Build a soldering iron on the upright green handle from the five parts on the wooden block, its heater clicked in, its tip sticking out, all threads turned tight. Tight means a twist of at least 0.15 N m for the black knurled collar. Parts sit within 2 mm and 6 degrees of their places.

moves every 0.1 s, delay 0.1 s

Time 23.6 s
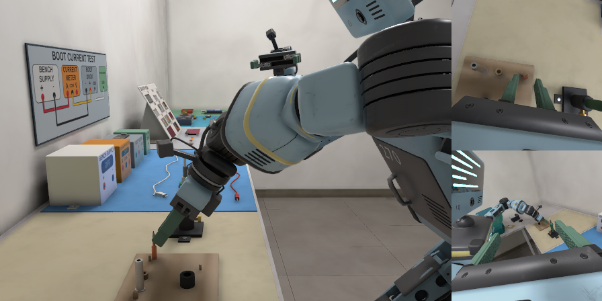C512 R534495527473508404405511528110e573564584 L470572405441581504507500600032e545504343

L492512501
L496505501
hold
hold
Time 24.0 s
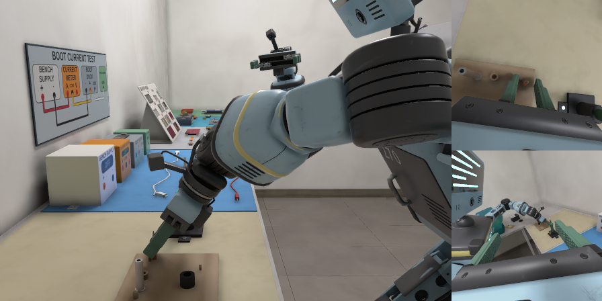C512 R534495527473508404405511528110e573564584 L467577406441581504507500600032e542507345

L500500500500500500468
hold
hold
hold
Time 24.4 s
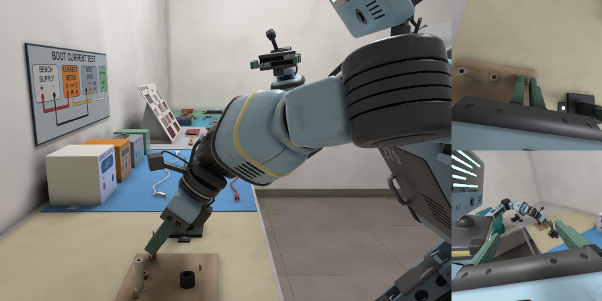C512 R534495527473508404405511528110e573564584 L467577406441581504507500600008e542507346

L500499500
L500494499
L500487500
L501479503
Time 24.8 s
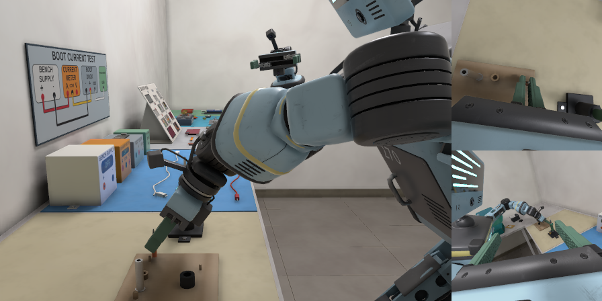C512 R533495527473508404405511528110e573564584 L467575405441581504507500600007e542506345

L502472507500501500500
L505465516500504500500e502480505
L507460526500506500500e500476510
L509459532499508499500
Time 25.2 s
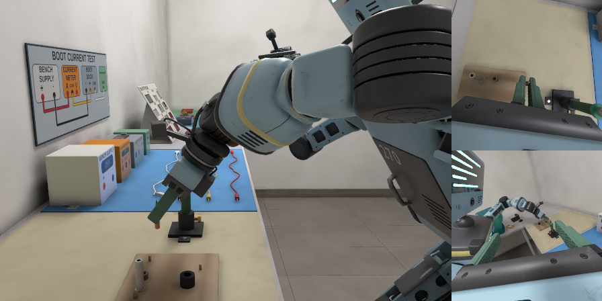C512 R533495527473508404405511528110e573564584 L468561411441581507511500599007e544500346

L510461534499510499500
L511463537500510500500
L512466539501509500500e496481518
L512472539500508500500e495483520
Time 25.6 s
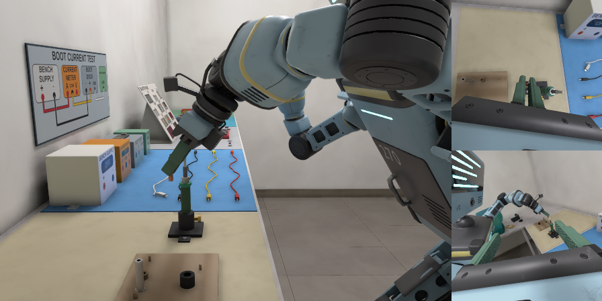C512 R533495527473508404405511528110e573564584 L473544427443581514525500597007e543492352

L510478535500507500500e495486520
L508488527
L505494517
L502499508
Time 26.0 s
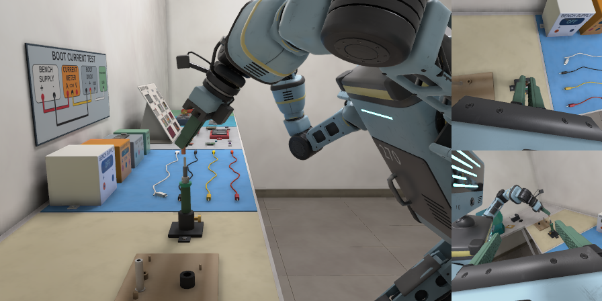C512 R534495527473508404405511528110e573564584 L478536440445581519532500595007e541485360

hold
L500501500500501500500
hold
hold
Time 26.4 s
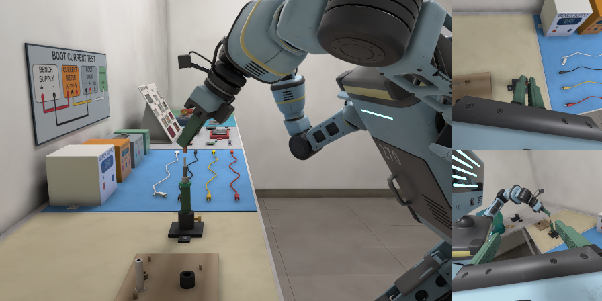C512 R534495527473508404405511528110e573564584 L478536441445581519533500594007e540485362

L500501500
L499503500
L499505499
L499505500
L500505500
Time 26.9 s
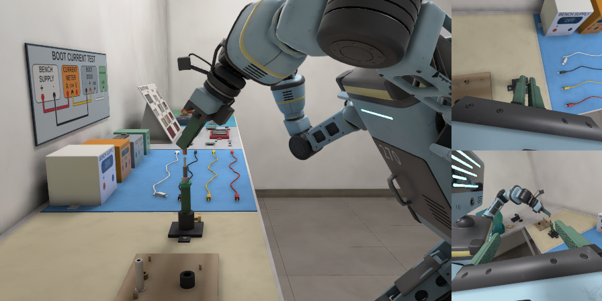C512 R534495527473508404405511528110e573564584 L478538441445581519533500594007e540486361

L500506500
L500509500
L500512500
L500510500
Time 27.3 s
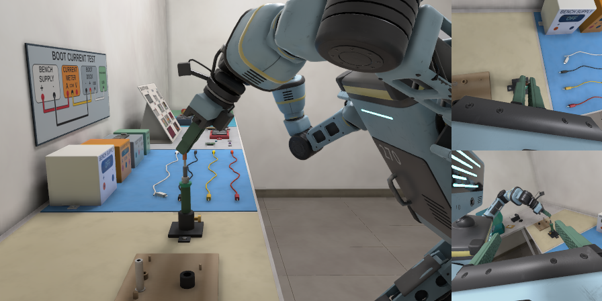C512 R534495527473508404405511528110e573564584 L477540441445581519533500594007e539487361

L500506500
L501503500
hold
hold
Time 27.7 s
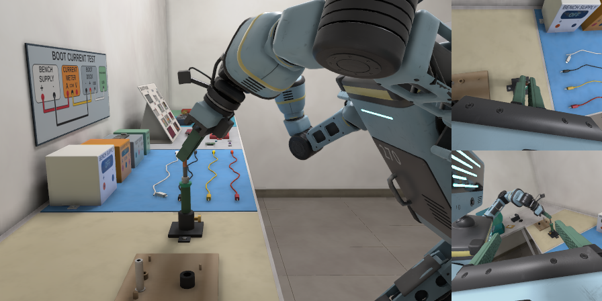C512 R534495527473508404405511528110e573564584 L478544441445581519533500594007e538489361

hold
L500501500500500500525
hold
hold
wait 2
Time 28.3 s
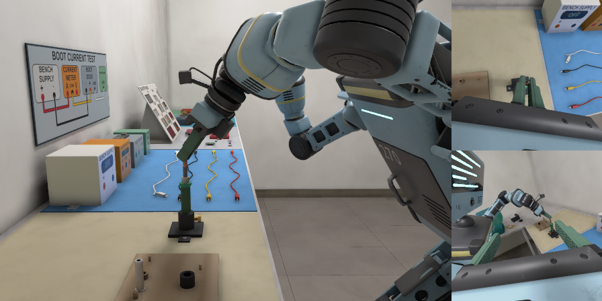C512 R534495527473508404405511528110e573564584 L478544441444581519533500594010e538489361

hold
hold
hold
L502500498
L508500496
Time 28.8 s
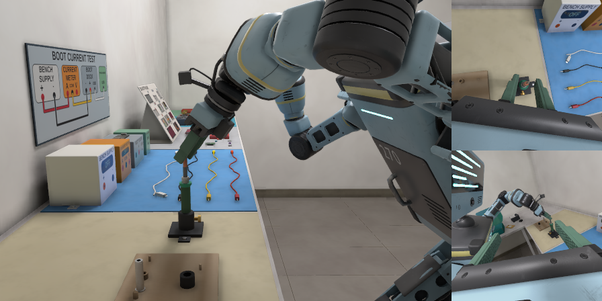C512 R534495527473508404405511528110e573564584 L478544441445581519533500594032e538489361

L515501488500499500500e509496487
L521504477500497500500e514497478
L521508466500494499500e517502471
L514512457500492499500e519507468
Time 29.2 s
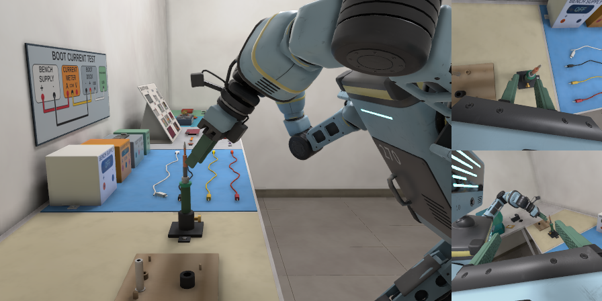C512 R534495527473508404405511528110e573564584 L484545436444581518531500595032e542488355

L505515451500490499497e520511468
L497516449500488500500e519513471
L491517450500487500500e516513477
L488517452499487500500e514513480
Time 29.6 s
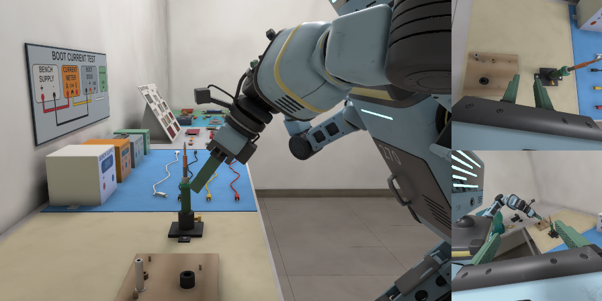C512 R534495527473508404405511528110e573564584 L486552412442581509514499599029e550492342

L485518453499488500500e512514483
L482519454500489500500e510514486
L481520458500490501500e507512490
L480520464500492501500
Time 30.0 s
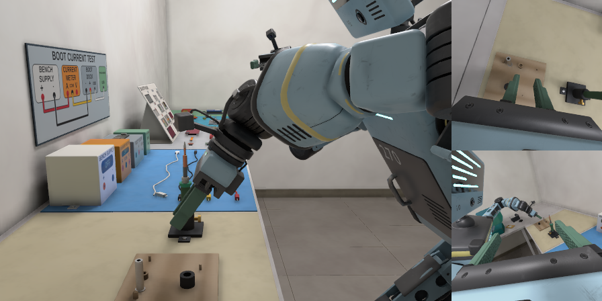C512 R534495527473508404405511528110e573564584 L479560392442581498496499600029e556499334

L483517473500495500500
L488512484
L494508493499499501500
L498503498
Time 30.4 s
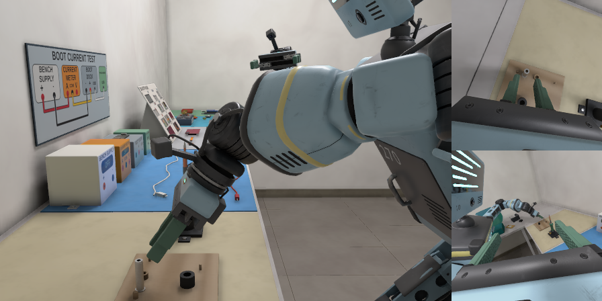C512 R533495527473508404405511528110e573564584 L472567382442581494490500599029e557503332

L499500500500500500500
hold
hold
L498504500
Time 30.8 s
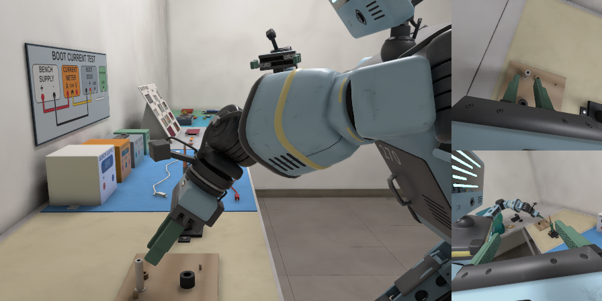C512 R534495527473508404405511528110e573564584 L472567381441581494489500599029e556503332

L494509500
L490515499
L487518499
L489516499
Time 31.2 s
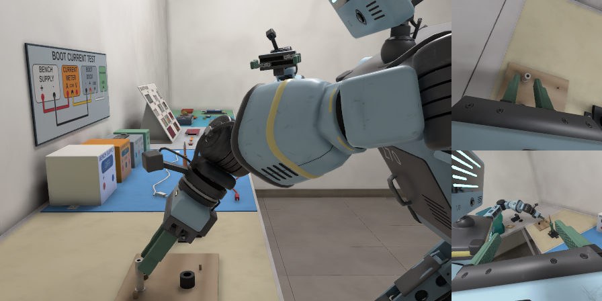C512 R534495527473508404405511528110e573564584 L469572381441581494489500599029e554505333

L492510499
L496505499
hold
hold
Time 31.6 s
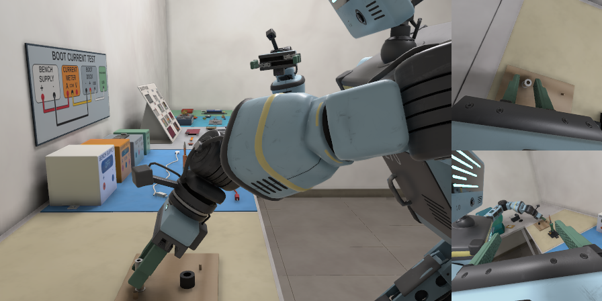C512 R534495527473508404405511528110e573564584 L466576381441581494489500599029e552508335

L501500500500500500471
hold
L500500500
hold
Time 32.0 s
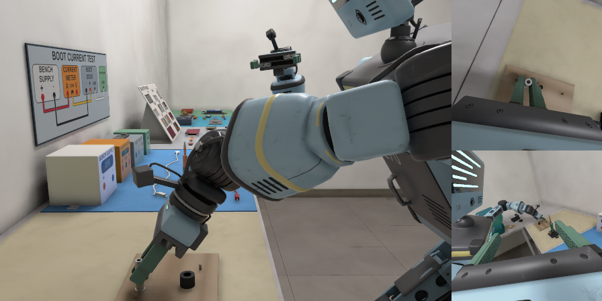C512 R534495527473508404405511528110e573564584 L466576381441581494489500599011e552508335

L500499500
L500494500
L500487501e501492501
L501480504e501488502
L501474510e501485503
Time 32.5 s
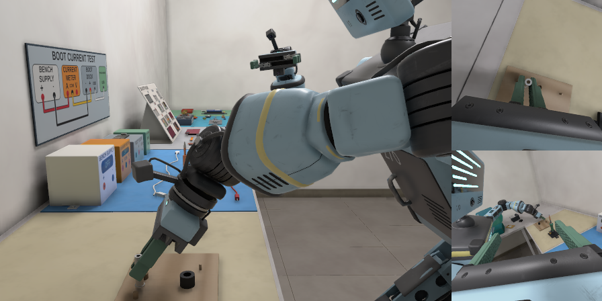C512 R533495527473508404405511528110e573564584 L466573381441581494489500599010e552506335

L503468521500503500500
L506465531500506499500
L507464537500508499500
L508466541500510499500
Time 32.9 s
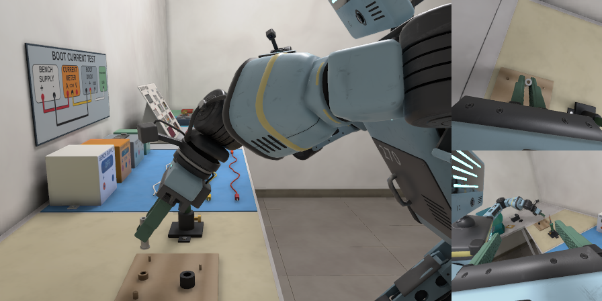C512 R534495527473508404405511528110e573564584 L467560389441581497494500600010e552499337

L508467542500511499500e493480516
L508469543500511500500e493480517
L507469544500512500500e492483518
L508471544500512500500e492485519
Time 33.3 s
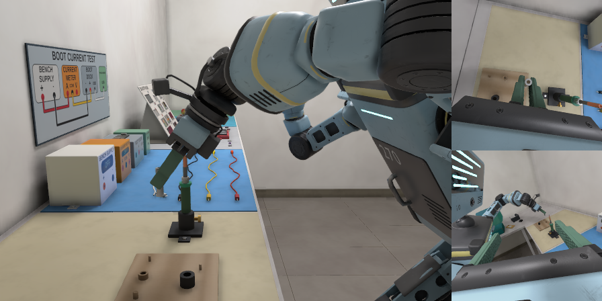C512 R534495527473508404405511528110e573564584 L471545408442581506510500600010e549491344

L508472545500511500500
L508474545500510500500e488495520
L508478543500508501500e487498521
L507484538501506501500e489495522
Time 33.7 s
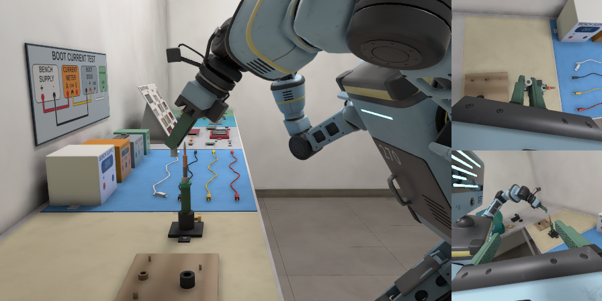C512 R534495527473508404405511528110e573564584 L475532428444581515527500596010e544486353

L506490529e493493518
L503495518500501500500
L501499508500501500500
L500500502
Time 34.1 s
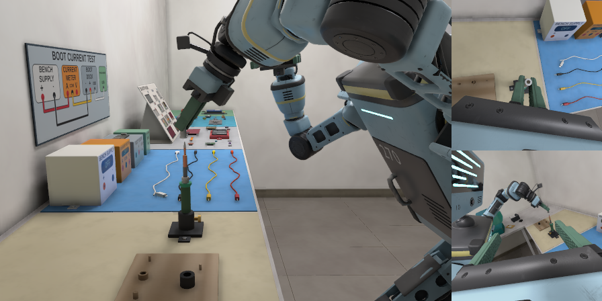C512 R534495527473508404405511528110e573564584 L478528441445581519532500595010e541484361

hold
hold
L501505500
L501510500
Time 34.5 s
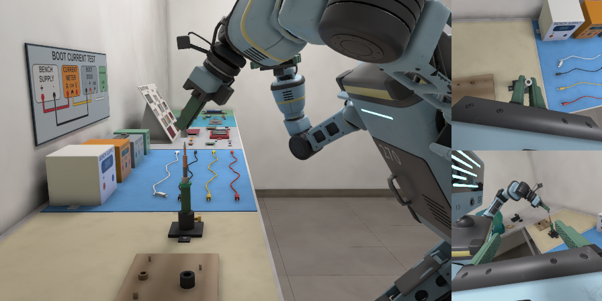C512 R534495527473508404405511528110e573564584 L478528441445581519533500594010e540484361

L501515499
L500517499
L500517500
L500516500
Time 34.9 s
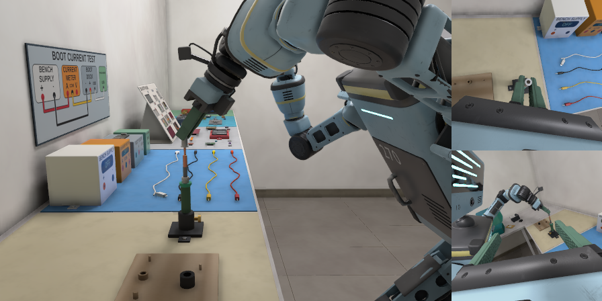C512 R534495527473508404405511528110e573564584 L478533441445581519533500595010e539487361

L500514500
L500512500e499502500
L500512500
L500512500
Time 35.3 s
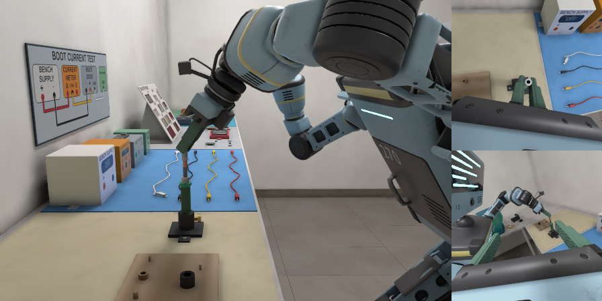C512 R533495527473508404405511528110e573564584 L478540441445581519533500595010e538489361

L500513500
L500512500
L500510500
L500509500
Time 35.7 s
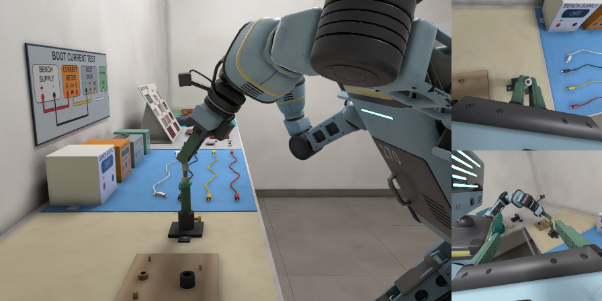C512 R533495527473508404405511528110e573564584 L478545441444581519533500595010e537491361

L500507500
L500505500
hold
hold
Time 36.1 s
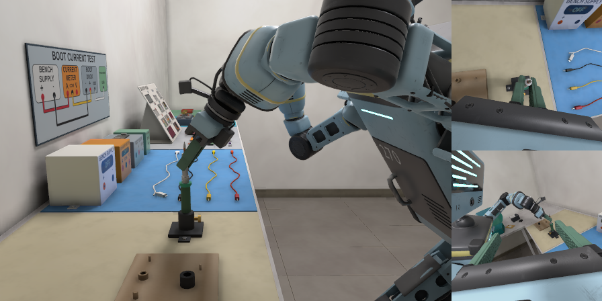C512 R534495527473508404405511528110e573564584 L478548441444581519533500595010e537493361

hold
L500501500500500500536
hold
hold
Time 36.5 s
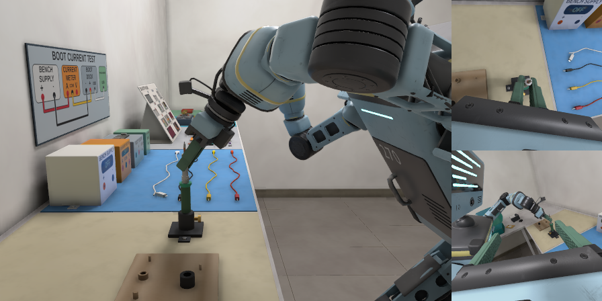C512 R534495527473508404405511528110e573564584 L478549441444581519533500595019e537493361

hold
L501500499
L506500497
L512500494501499499500
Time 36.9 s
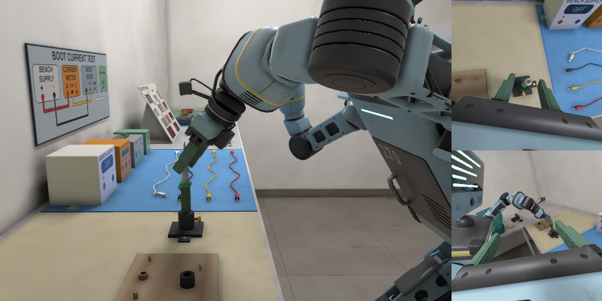C512 R534495527473508404405511528110e573564584 L478549441444581519533500595046e537493360

L522501487503494496500e510496485
L531503478506488492500e515495478
L531505466509478486500
L525508456512470481500
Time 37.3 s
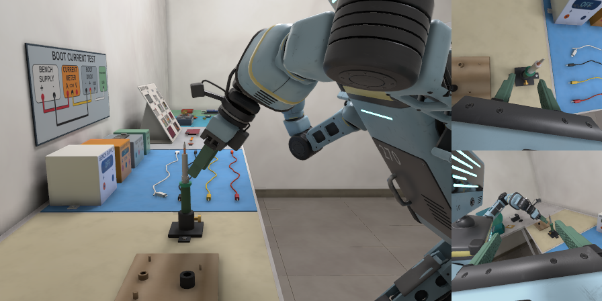C512 R533495527473508404405511528110e573564584 L487550435448583518524494597046e541492354

L516512453512465479500
L506513452510462479500e515508479
L499513453507460479500e510505487
L494513454505459480500e505507492
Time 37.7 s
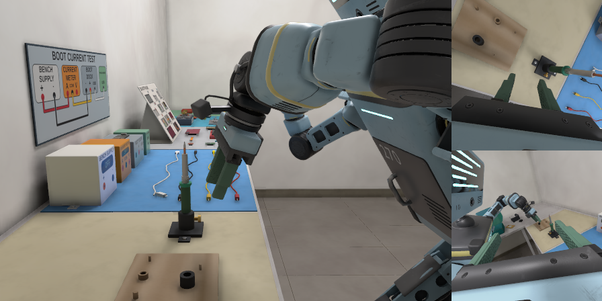C512 R534495527473508404405511528110e573564584 L494554415467594512469477592046e548496342

L489515454503460482500e500508497
L486517454500461483500e497508500
L485518459498468487500e494508503
L486519466498476490500e493509504
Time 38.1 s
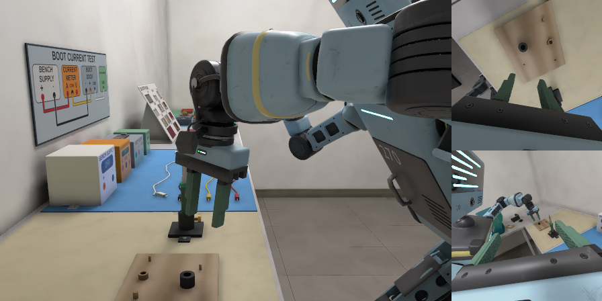C512 R534495527473508404405511528110e573564584 L490560395491600504417490555046e549499339

L489516478499487495500e494506504
L494512489499495498500e497504502
L497505496
hold
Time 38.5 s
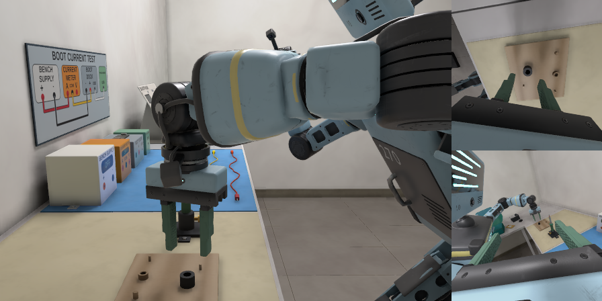C512 R533495527473508404405511528110e573564584 L486567385500600501406500534046e547502341

L500500500
hold
L500501500
L500505500
